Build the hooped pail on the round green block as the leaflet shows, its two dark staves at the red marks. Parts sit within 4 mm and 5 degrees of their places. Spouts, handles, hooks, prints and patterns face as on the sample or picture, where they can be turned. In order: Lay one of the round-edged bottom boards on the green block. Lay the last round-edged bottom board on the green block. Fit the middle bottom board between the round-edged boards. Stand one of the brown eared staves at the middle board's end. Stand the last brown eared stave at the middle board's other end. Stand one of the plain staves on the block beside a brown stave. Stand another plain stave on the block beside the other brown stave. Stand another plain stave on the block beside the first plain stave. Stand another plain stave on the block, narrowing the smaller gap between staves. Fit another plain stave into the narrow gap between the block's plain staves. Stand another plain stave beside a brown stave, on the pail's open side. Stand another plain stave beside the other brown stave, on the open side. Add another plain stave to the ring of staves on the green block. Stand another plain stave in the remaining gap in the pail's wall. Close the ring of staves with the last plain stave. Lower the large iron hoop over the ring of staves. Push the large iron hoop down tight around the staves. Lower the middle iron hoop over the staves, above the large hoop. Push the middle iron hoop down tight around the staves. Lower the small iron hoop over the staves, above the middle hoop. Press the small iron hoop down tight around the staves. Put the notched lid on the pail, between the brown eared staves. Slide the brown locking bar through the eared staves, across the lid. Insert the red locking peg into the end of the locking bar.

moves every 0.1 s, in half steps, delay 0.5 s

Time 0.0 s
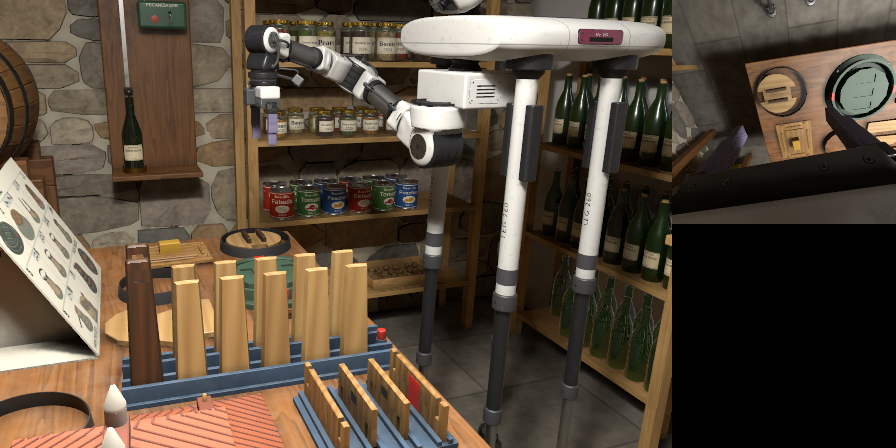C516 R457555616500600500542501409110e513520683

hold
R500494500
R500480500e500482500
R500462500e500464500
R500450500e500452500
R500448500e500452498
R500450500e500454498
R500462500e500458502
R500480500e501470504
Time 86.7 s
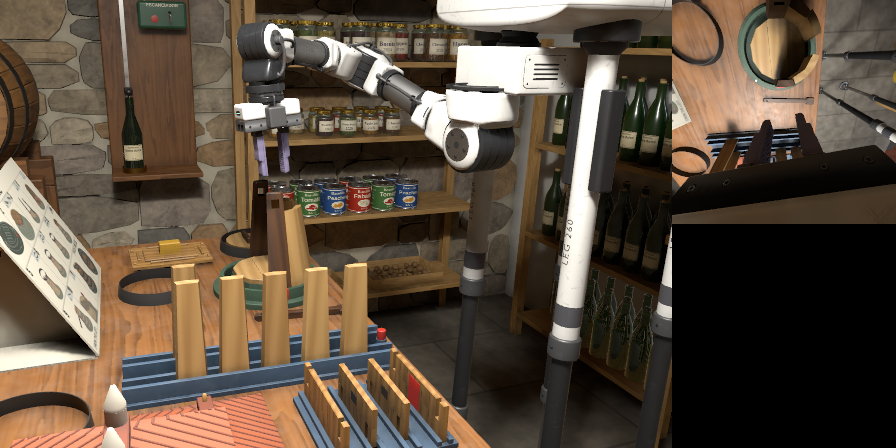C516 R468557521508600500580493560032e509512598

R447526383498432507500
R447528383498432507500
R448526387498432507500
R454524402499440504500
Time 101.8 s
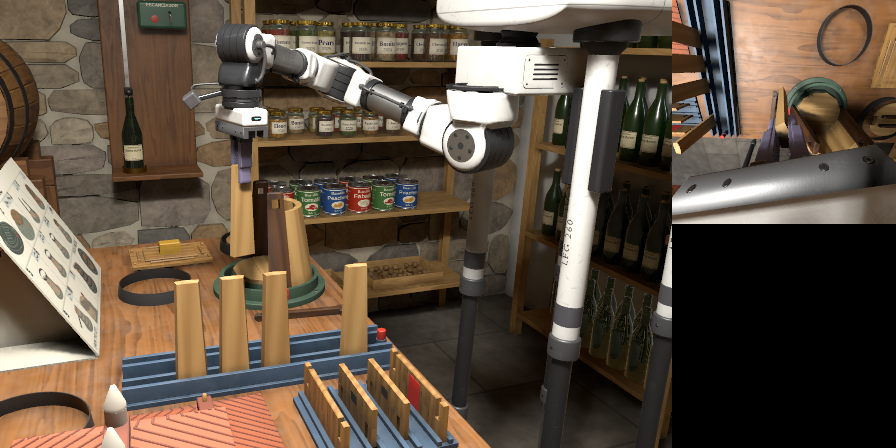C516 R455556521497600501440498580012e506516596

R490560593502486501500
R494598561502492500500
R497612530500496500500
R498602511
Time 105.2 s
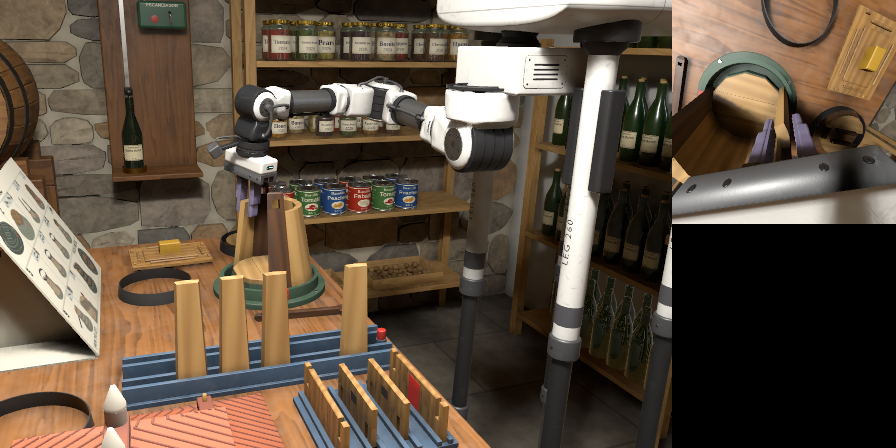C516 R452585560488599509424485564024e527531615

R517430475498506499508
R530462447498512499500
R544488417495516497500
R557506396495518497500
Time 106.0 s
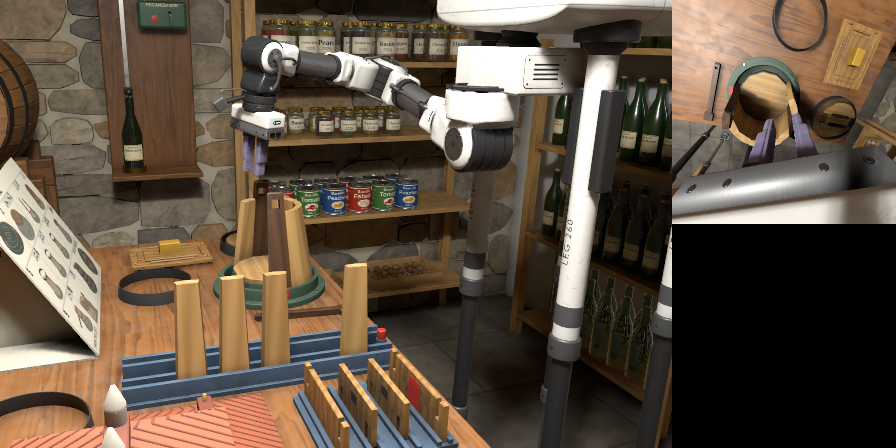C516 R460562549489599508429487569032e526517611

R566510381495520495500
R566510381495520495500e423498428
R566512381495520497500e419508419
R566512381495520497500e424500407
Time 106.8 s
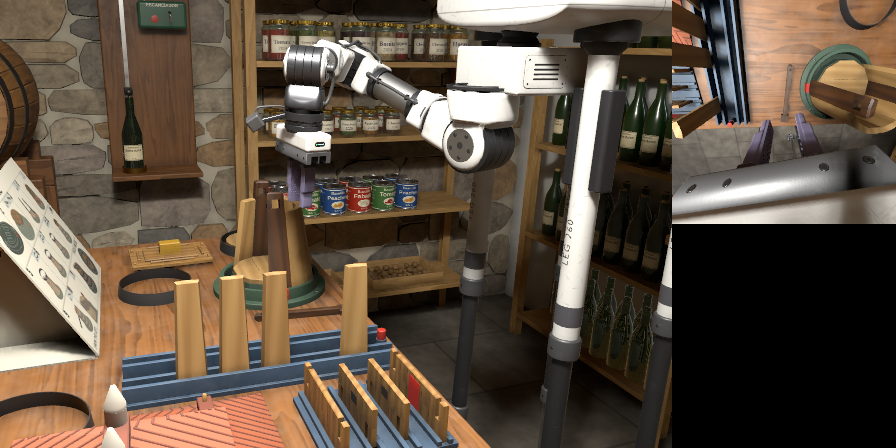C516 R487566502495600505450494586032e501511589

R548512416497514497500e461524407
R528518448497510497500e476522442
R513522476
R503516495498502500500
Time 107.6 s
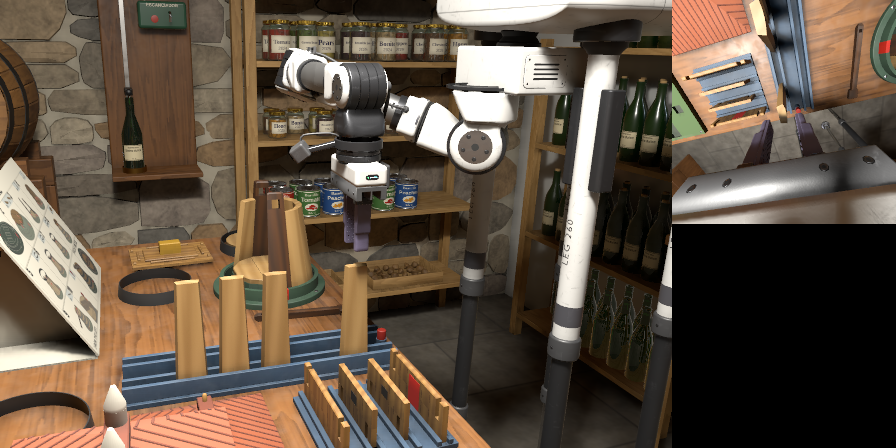C516 R506572466500600501469499595032e482514553

R500518502
R500536502500502500500
R500552502
R500552500
R500544500
R500530500
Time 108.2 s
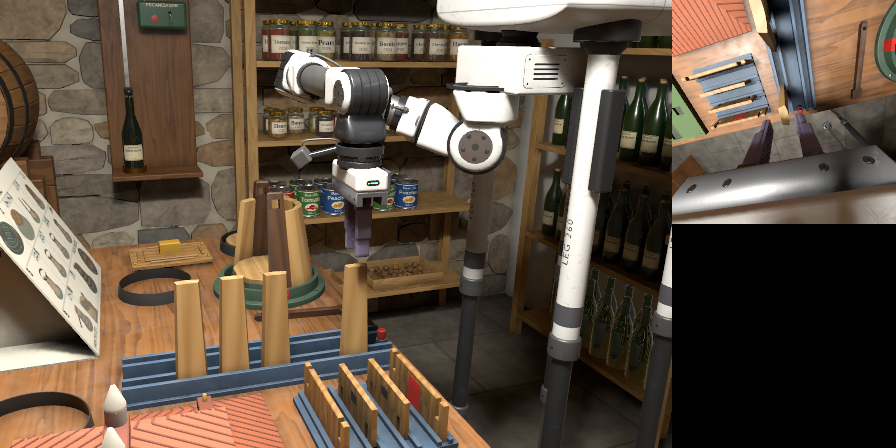C516 R506573466499600500469500595032e482515553

R500516500
hold
hold
R500500500500500500468
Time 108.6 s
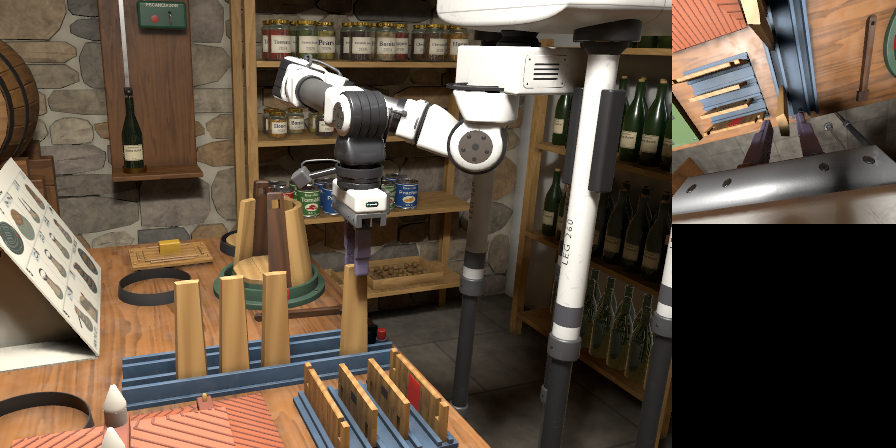C516 R506583466499600500470500595032e480519552

hold
hold
hold
hold
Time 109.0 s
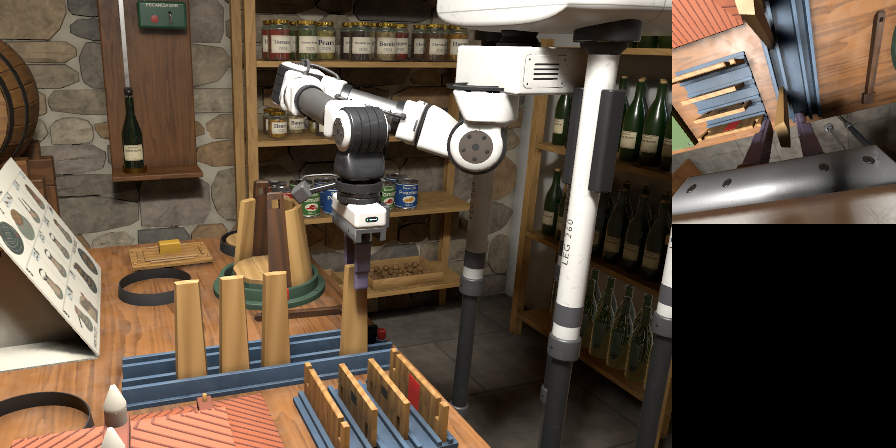C516 R506586466499600500470500595032e480520552

hold
hold
hold
R500476500
R498448500500496500500
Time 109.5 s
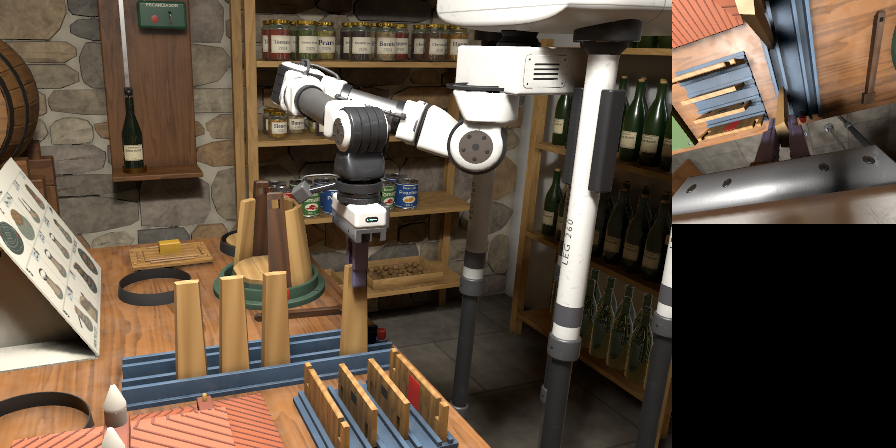C516 R506586466499600500470500595012e480520552

R493416506500474500500
R488402517500448500500e510486524
R472410538498424500500e509512545
R456432558498408500500
R441460578500400500500
R432484593500398500500
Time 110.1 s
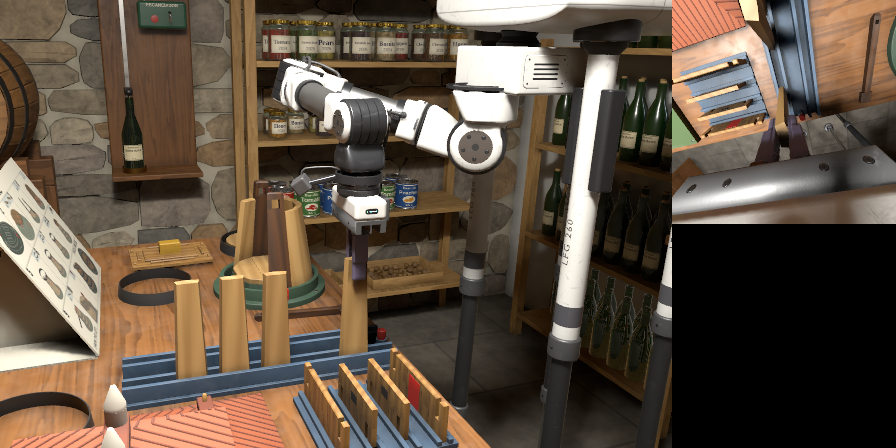C516 R506579466499600500468500595012e481516553

R427500596500400502500
R427504596500402502500e533560587
R429504596500404502500e543538582
R429502596499404502500e550522578
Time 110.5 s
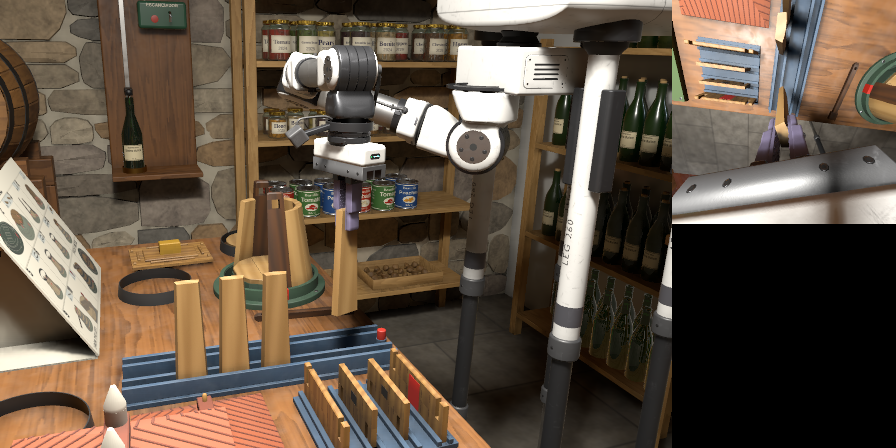C516 R500563475499600499423500564012e484521565

R429502596499404502500e553512574
R429502596499402504500e555500567
R431508591501402504500e563466565
R435516588501402504500e563452555
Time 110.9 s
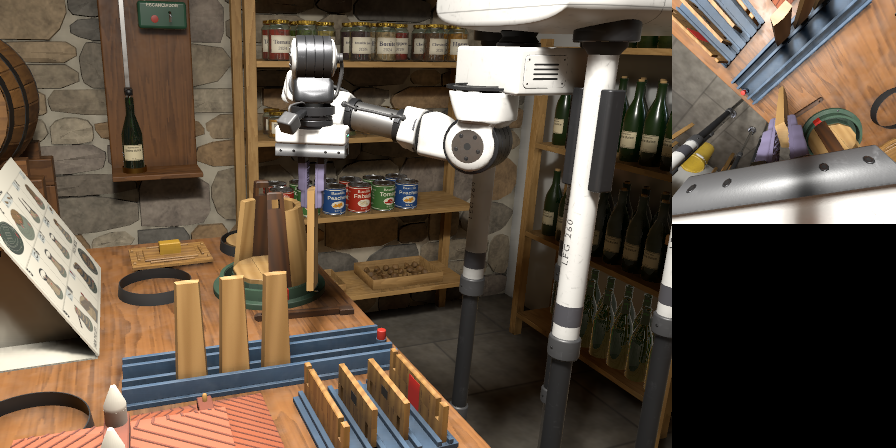C516 R485562494500600498400500500012e490533583

R446536573501408504500e551466541
R461560551499416504500e531504527
R478566528500438502500e514526517
R492550510500464502500
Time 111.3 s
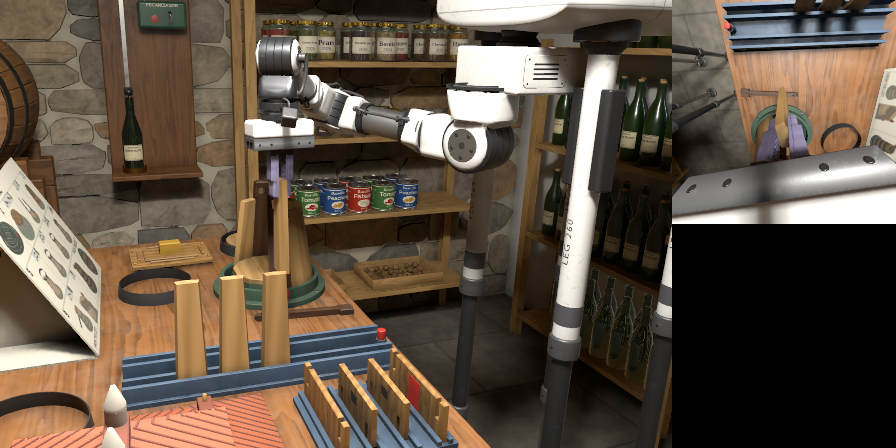C516 R471562513499600497422498438012e502532597

R500528500500484502500
hold
R500502500
hold
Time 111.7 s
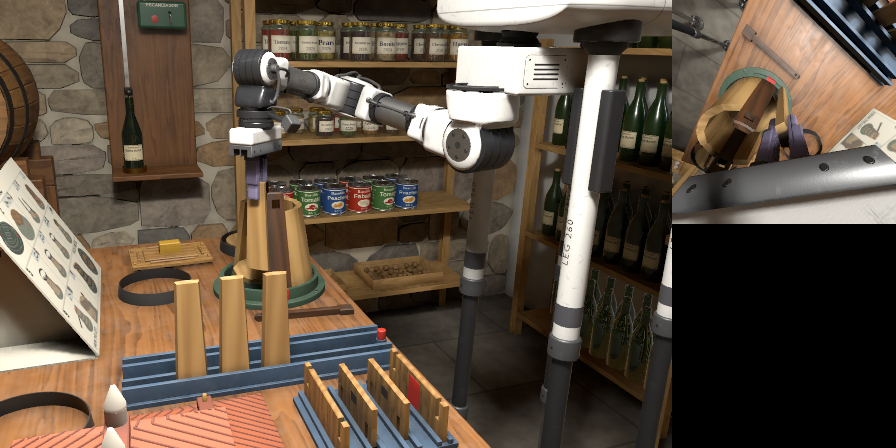C516 R461571527499600497472497404012e509531604

hold
R500500502
R503500512498502499500
R505502521
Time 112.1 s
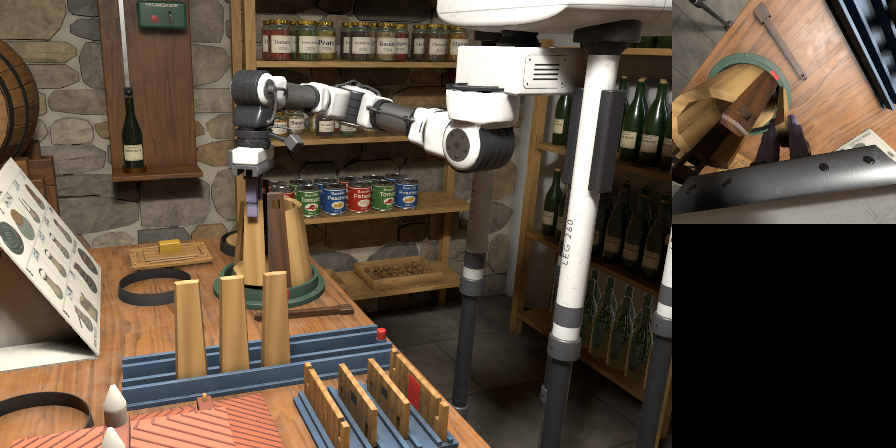C516 R460577527498600497483497402012e509533604

R505512521496502501500
R503524514496500501500
R502532510492500502500
R503530512490500500500
R503524514488500503500
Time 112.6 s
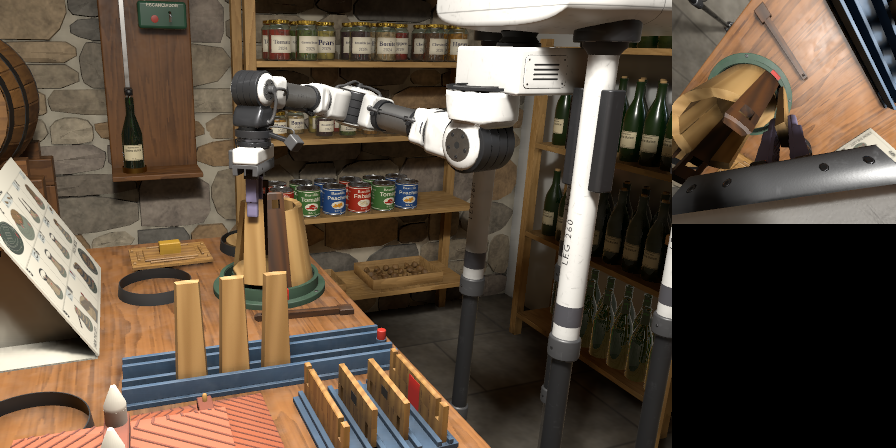C516 R461577529499600496481496402012e511534606

R503518512488500503500
R502510508
R500504502
hold
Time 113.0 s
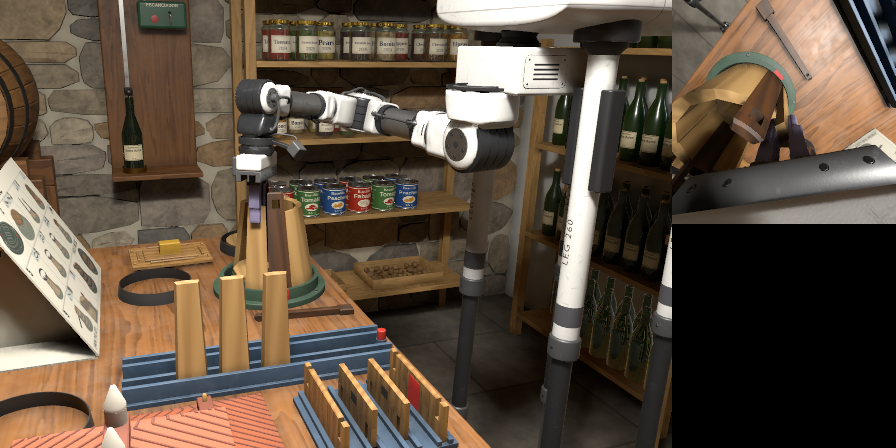C516 R462582532498600491481491402012e516539609

hold
hold
R500500500500500500512
hold
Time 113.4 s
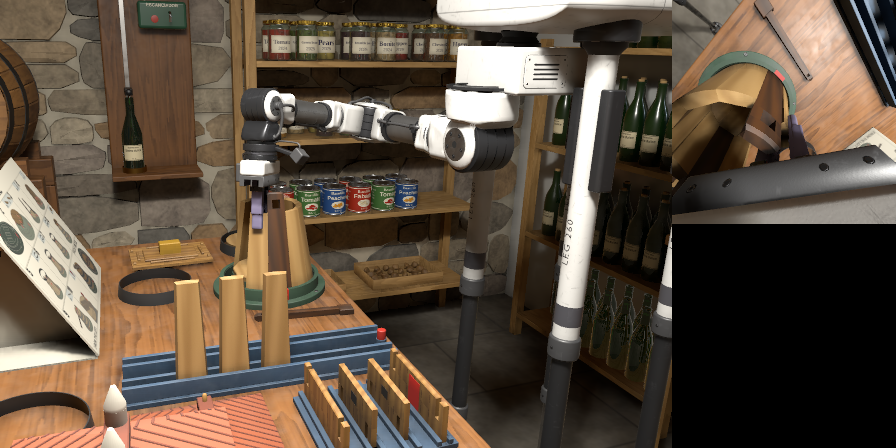C516 R462585534497599486481486403012e519543611

hold
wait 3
R500488502
R501466506
R502440510
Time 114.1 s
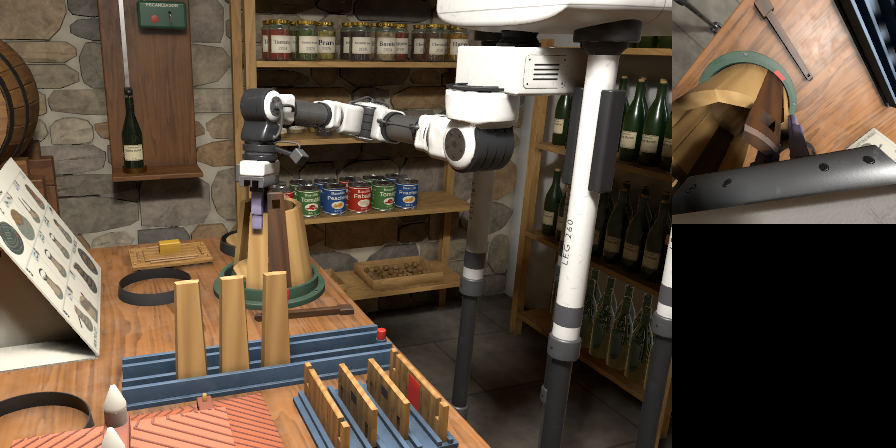C516 R462585534497599486481486403023e519543611

R501418512
R502406508500508498500
R502400501501524496500
R507412478501546494508
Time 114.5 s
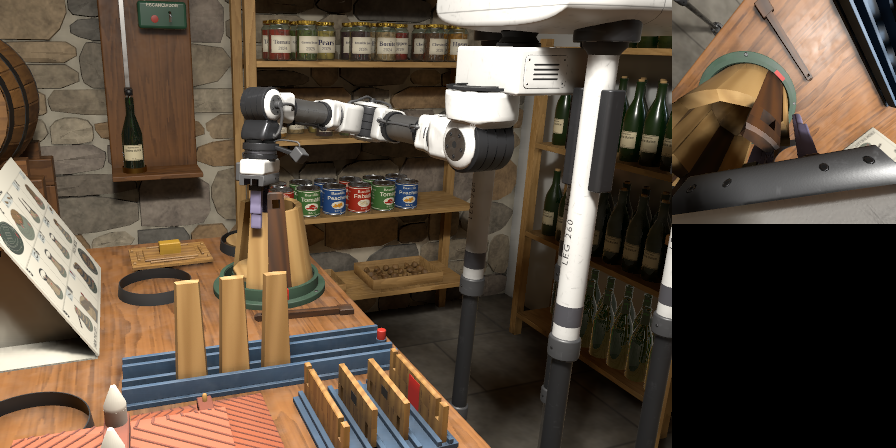C516 R462582534497599486481486403024e519542611

R510436446502568489500
R515466416503584489500
R516490397503590489500
R520504388503592489500
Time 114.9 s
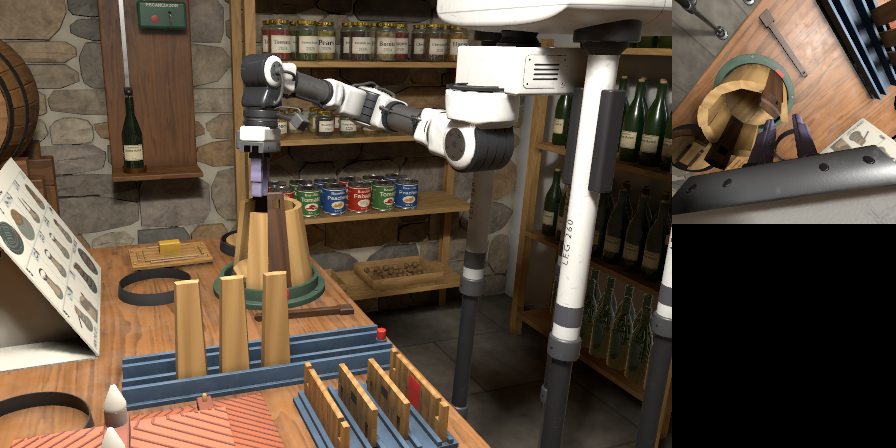C516 R463564535497599487475486404024e519532611

R520506386502592489500e448444428
R520506386502592491500e438470422
R520506386502594491500e430492416
R519508384502594493500e428502408
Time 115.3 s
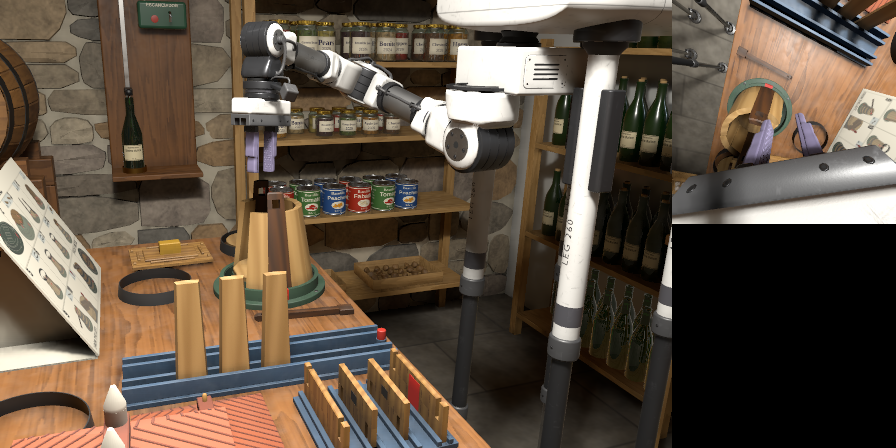C516 R465555521497599490428491431032e512517602

R519506384502594493500e435498403
R522506386503592495500e442500395
R520506386503594495500e449502391
R519514390503594497500e455508392
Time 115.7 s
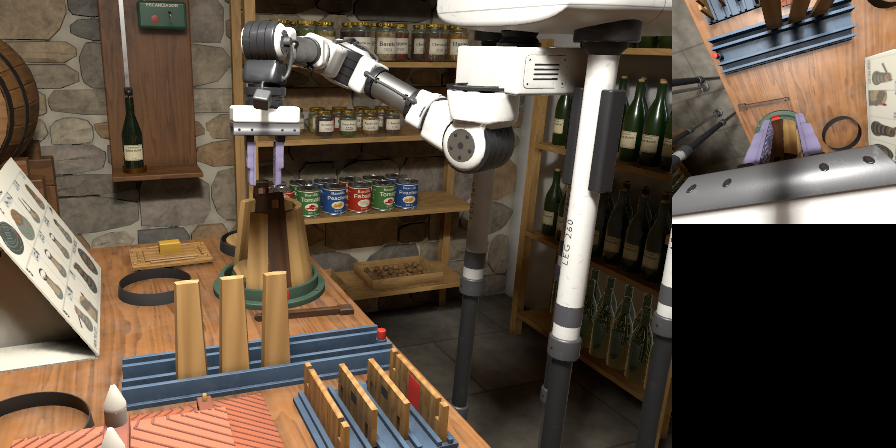C516 R469557498499600493401498488032e500509586

R519524399505594497500e467502397
R516542420503586497500e471522416
R510560448504574499500e478530444
R504564474502554500500e485530473
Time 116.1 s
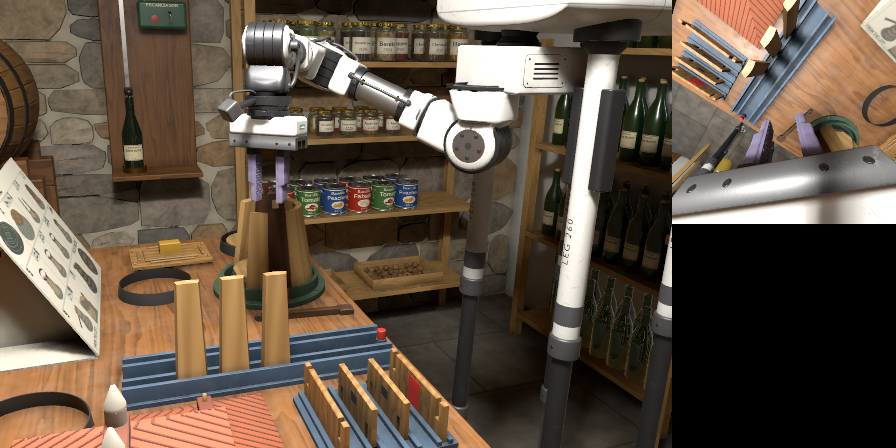C516 R473558474499600496414501550032e488509565

R500546492500530500500
R501526498498512500500
hold
R500502500500500500500
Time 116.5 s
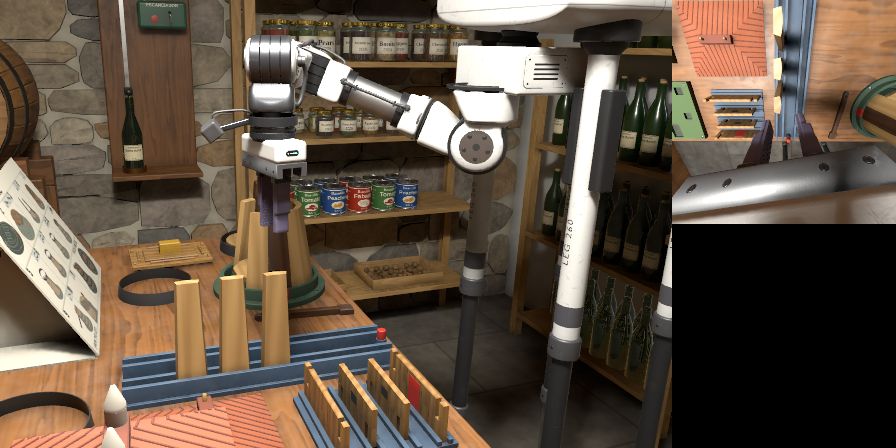C516 R477566457500600500457500590032e481513548

hold
R500500500
hold
hold
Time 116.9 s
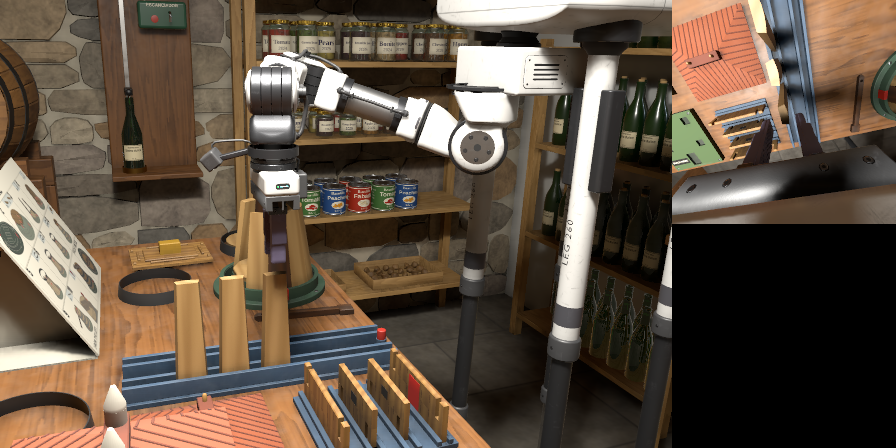C516 R477572456500600500470500595032e480515547

R500518500
R500538500
R499552502500502500500
R499554502
R500544500
R502532500
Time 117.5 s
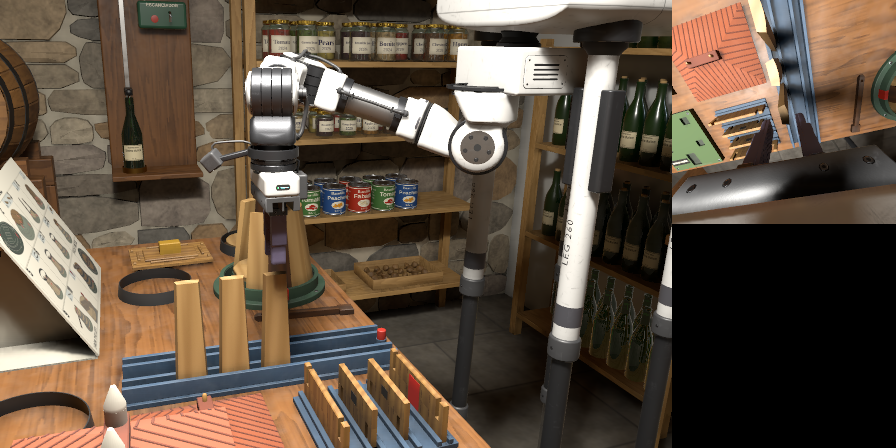C516 R477573456500600500470500595032e480516547

R500516500
hold
hold
R500500500500500500468
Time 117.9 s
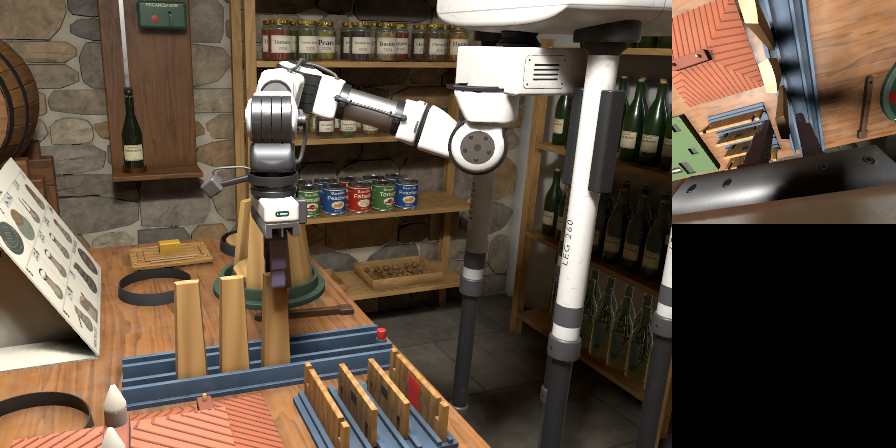C516 R476583456500600500471500596032e479520547

hold
hold
hold
hold
hold
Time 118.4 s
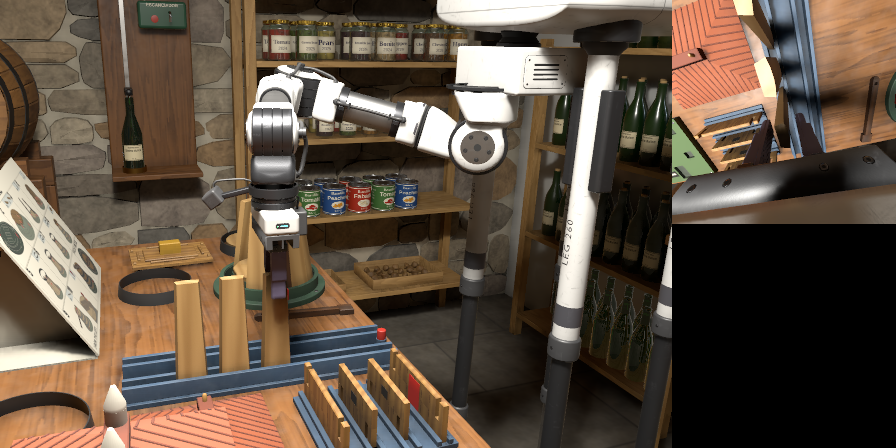C516 R476586456500600500471500596032e479521547

hold
hold
R500476500
R500450500
R500418500500494502500
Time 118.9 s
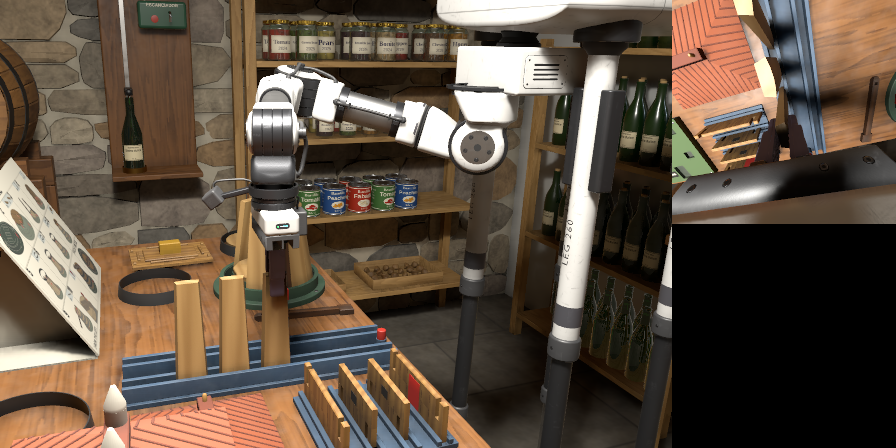C516 R476586456500600500471500596012e479521547

R499398502500488502500
R489384513500480500500
R476384528500474500500
R456412556500468500500
R439450581502464501500
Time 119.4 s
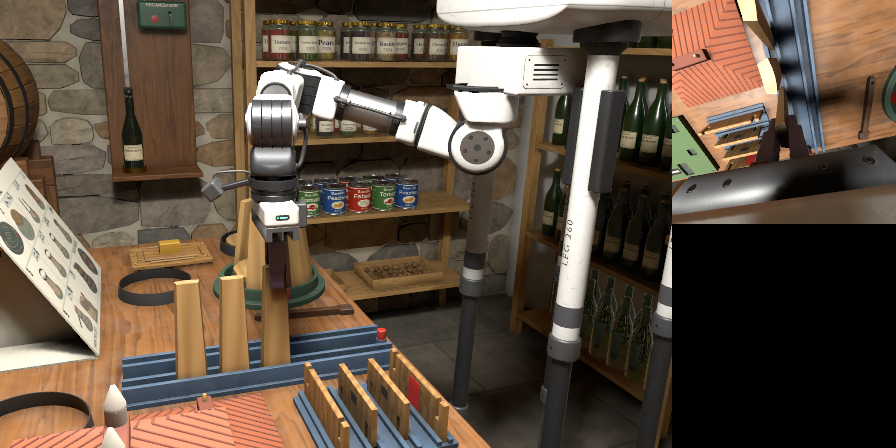C516 R476579456500600500470500596012e480517547

R427492598502464501500e508530574
R425518605500466502500e509542580
R428532610500468500500
R435532615502468500500
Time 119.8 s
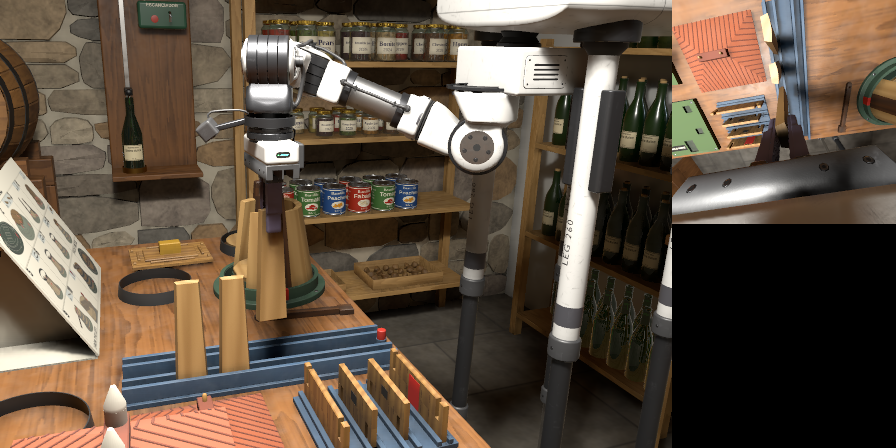C516 R474557460499600500456500590012e484509551

R444530618502466501500
R451532621502466501500
R460532625500466502500e549512583
R467532627500466502500e556500579
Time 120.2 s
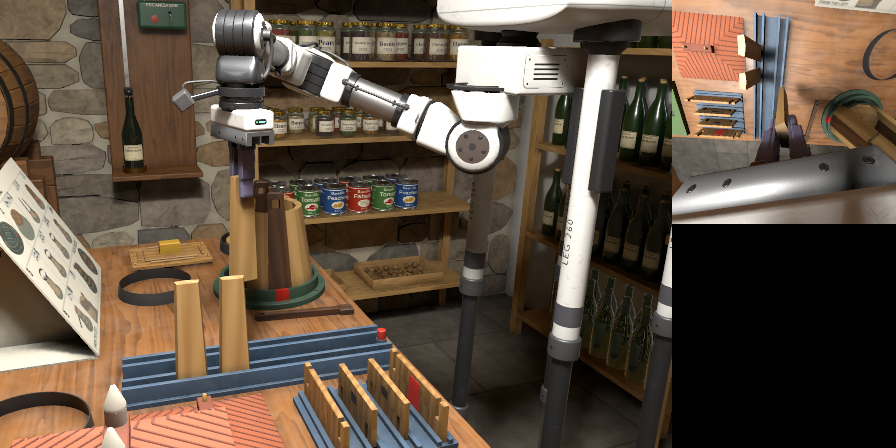C516 R459555480498600500435499576012e486515567

R474528630502466501500e558510577
R480530628502466500500
R486532629502468500500
R492530628502468501500
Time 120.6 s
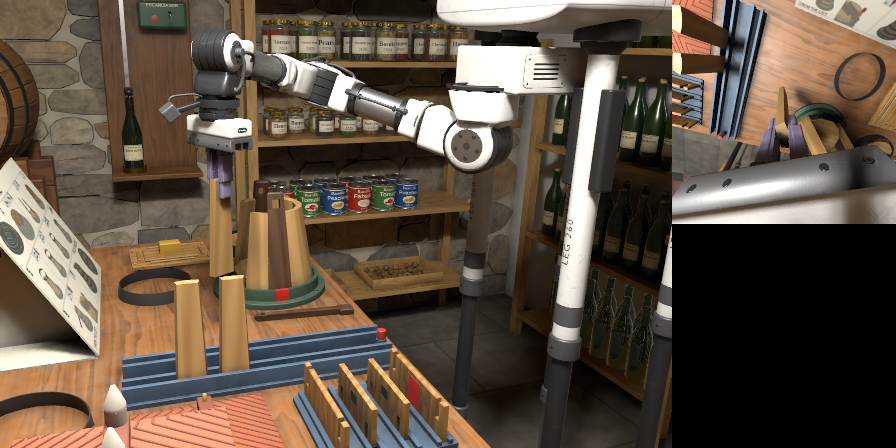C516 R448562504498600501420498559012e493521584

R497526616502470501500
R499526597502474500500
R498526560500484500500
R498526527500490500500
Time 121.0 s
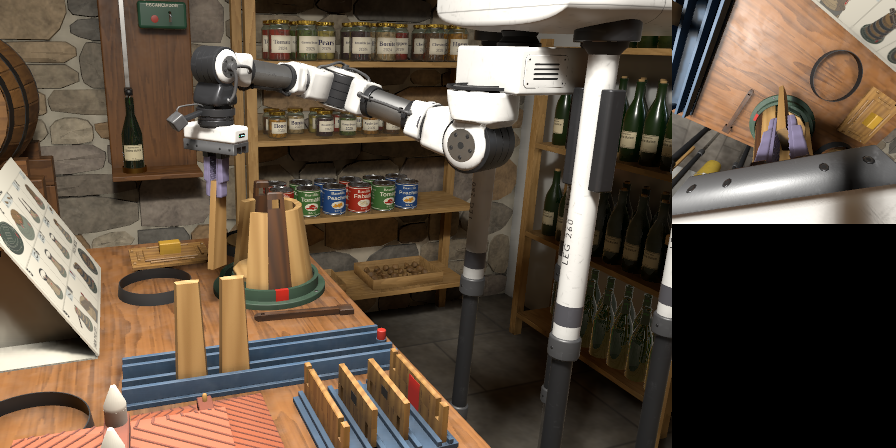C516 R443568530497600501408497539012e505525599

R501516506
hold
hold
hold
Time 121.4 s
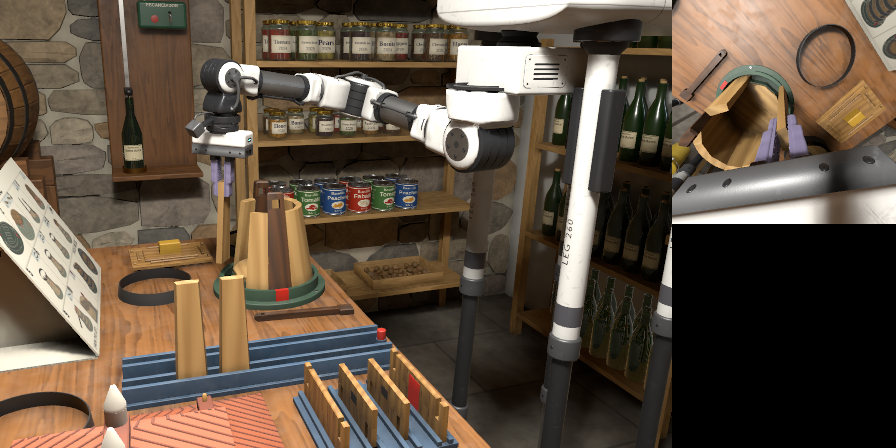C516 R442574553497600501402496520012e515530608

hold
hold
R498498492506500501500
R497496488512500499500
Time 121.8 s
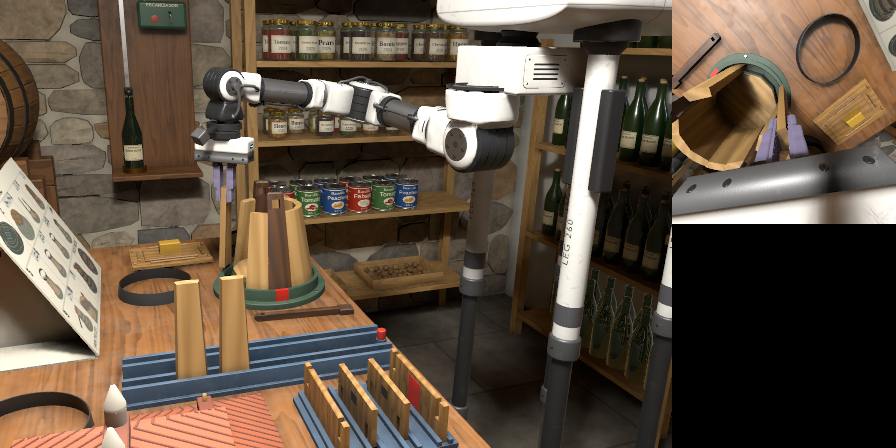C516 R442576554496600501402496518012e515531608

R498498490
R499500496504502499500
R500500500
R500498500500500500500
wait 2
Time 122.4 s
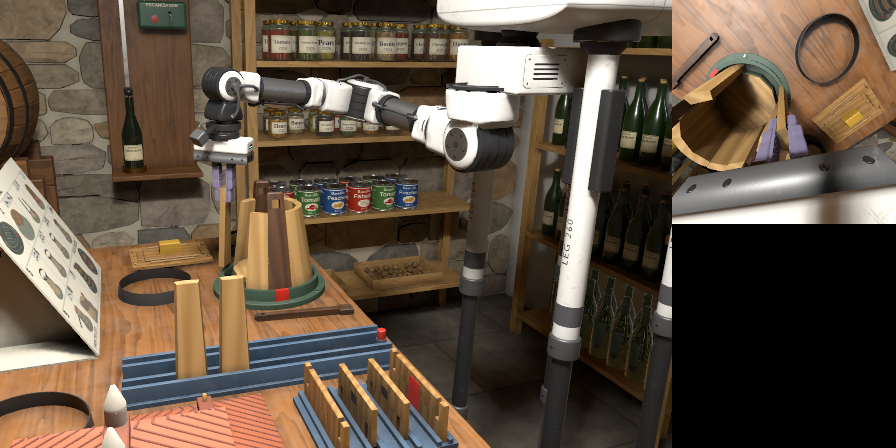C516 R442576553497600506402496517012e513529606

hold
R512502499
R522504499
R524514498500500502500
R518524498501498504500
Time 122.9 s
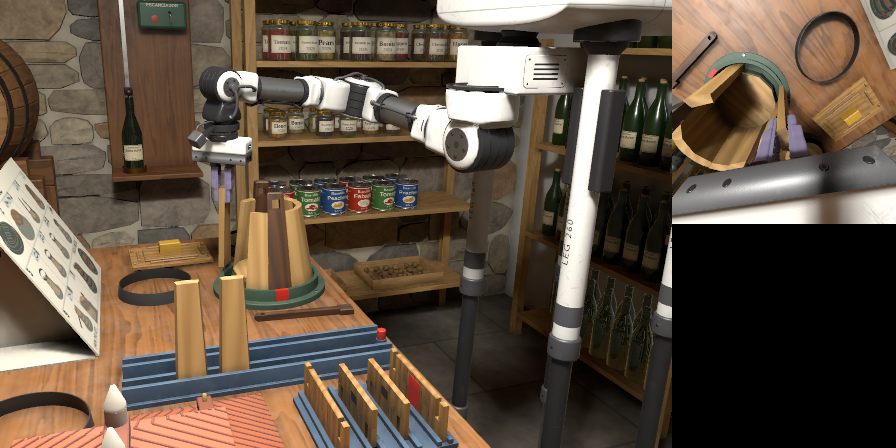C516 R442576553497600507402496518012e513529606

R514532497502500508500
R512532497502500510500
R514526499503500512500
R512518499500500510500
R508510498
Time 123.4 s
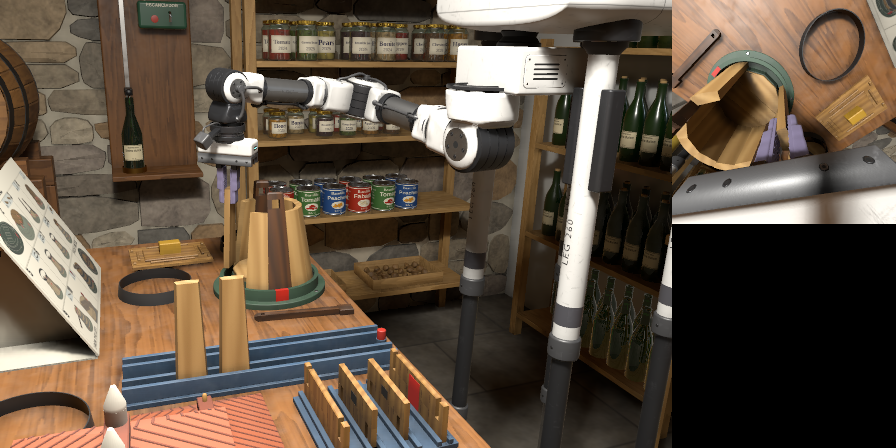C516 R445578552496600507402495518012e516530608

R502504500500500502500
hold
hold
R500502500500500500512
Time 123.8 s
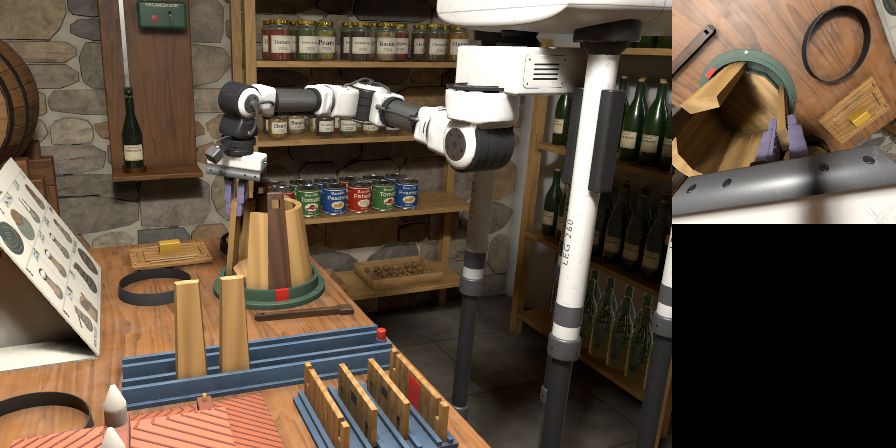C516 R448584552488599508402487517012e519533611

hold
hold
hold
R500496500
R503476497
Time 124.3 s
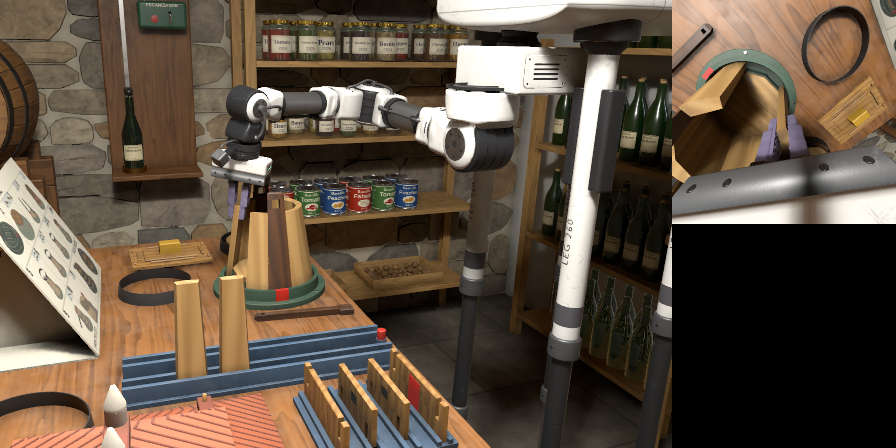C516 R448585552487599508403485517012e520533611

R505454495
R506436490500504500500
R508434482498510499508
R509452451496520499500
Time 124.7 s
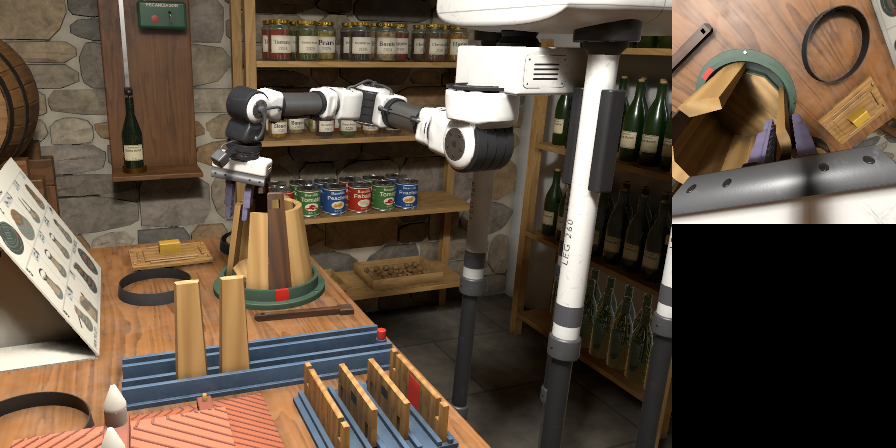C516 R448585552487599508403485517024e520533611

R511476417494528499500
R512492390493534498500e437488452
R513498377493536498500e427488437
R516498371493538498500e425486428
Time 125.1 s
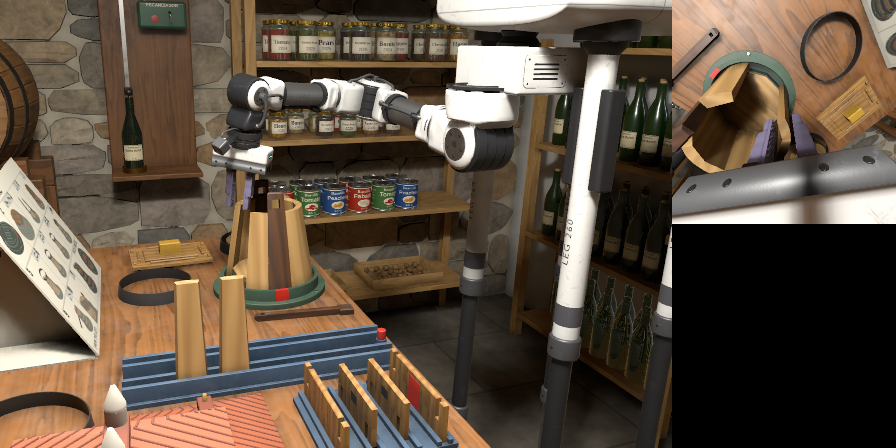C516 R450575550487599508403485519024e519527610

R516498371493538498500
R516498371493538498500
R516500371495538497500
R516500371495540497500
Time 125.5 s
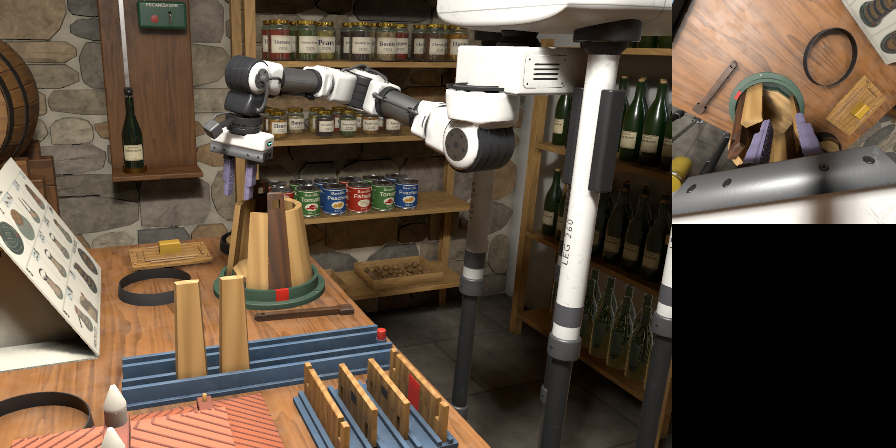C516 R452570533489599507409488539032e508523601

R514498371493540498500
R514498371493540498500
R514498371495538497500
R516500371495538497500
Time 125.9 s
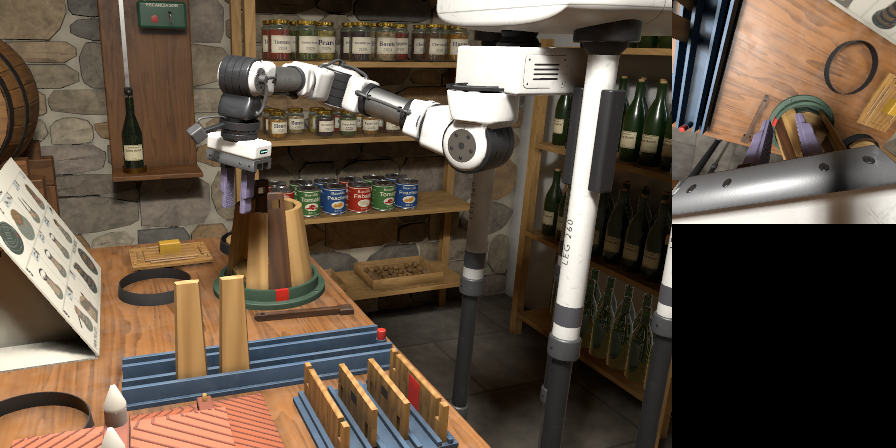C516 R455570507493600505422491562032e494520584

R517500374495538497500
R513502392495534497500
R510502413497526497500
R506512449498518499500
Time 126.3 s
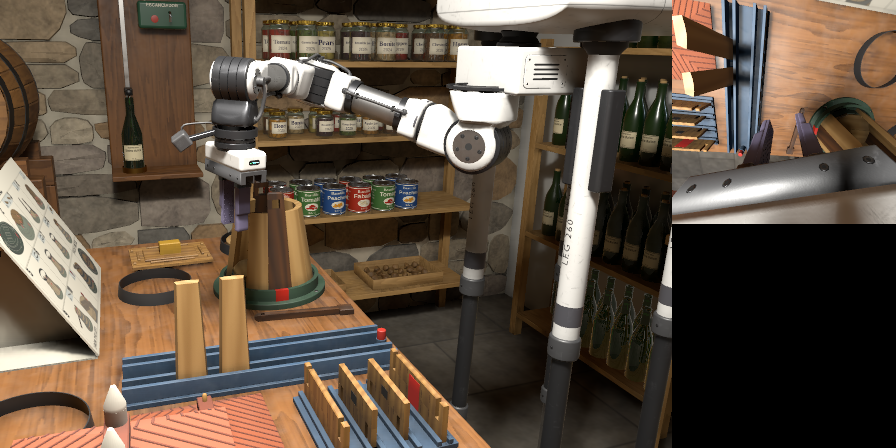C516 R458570480496600503442495581032e484517563

R503518477498510499500
R499516496
R500506500
hold
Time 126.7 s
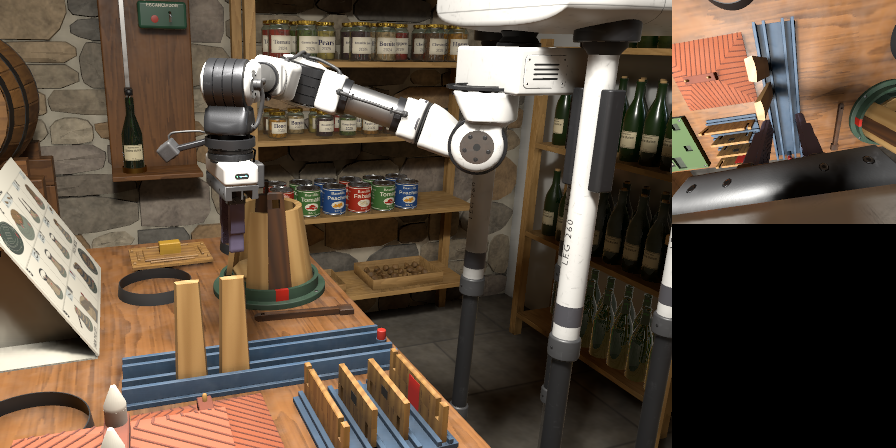C516 R461570456499600501463499593032e480516543

hold
hold
R500518500
R500536500500500502500
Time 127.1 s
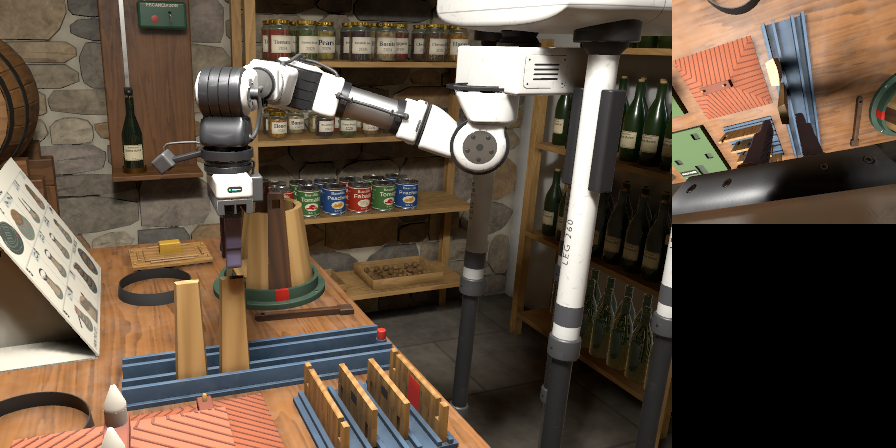C516 R462572452500600500470500595032e479517541

R500552500
R498552500
R500546502
R500530500500502500500
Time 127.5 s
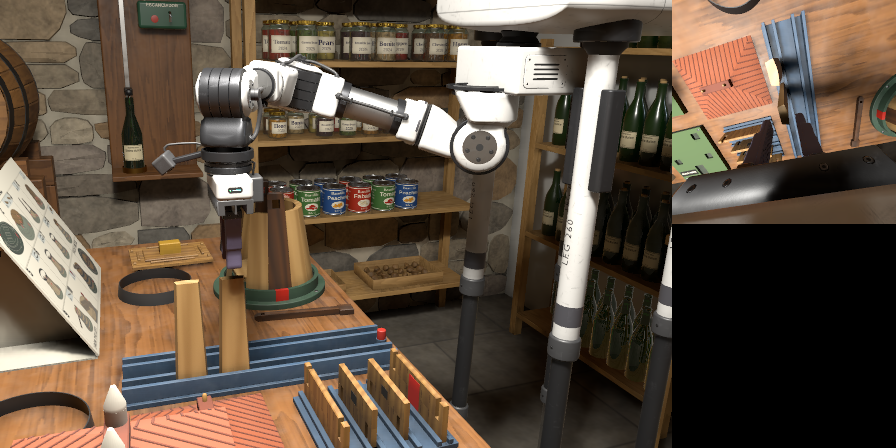C516 R462573452500600499469500595032e479518541

R500516500
hold
hold
R500498500500500500468
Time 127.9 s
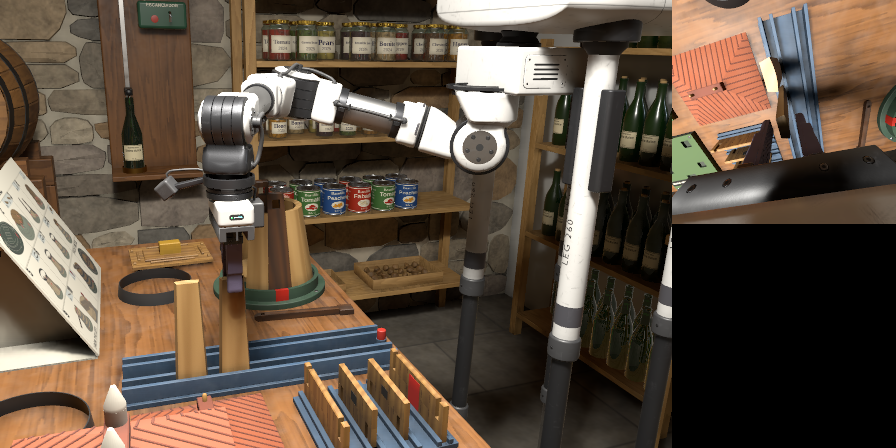C516 R462583452499600500469500595032e478522541

hold
R500500500
hold
hold
